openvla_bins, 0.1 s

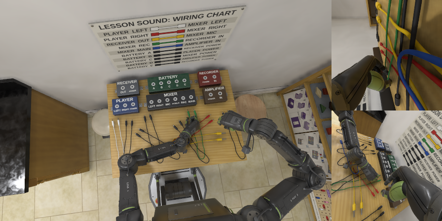R 281 73 891, -1 22 98, -85 -52 11, 6, tips 15 32 124, 15 62 126, 6 43 74, -10 40 66, -22 39 60. L 154 51 1148, -16 -63 76, -97 23 -1, 5, tips 14 -32 124, 16 -61 125, 6 -44 74, -10 -40 66, -22 -39 60. Base. Camera 1965, 0 -21 -98

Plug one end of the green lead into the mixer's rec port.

128 128 128 128 128 128 15 128 128 128 128 128 128 128 128 128 128 128 128 128 128 128 128 128 129 128 128 128 12 129 126 128 128 130 128 128 128 128 128 128 128 128 128 128 128 128 128
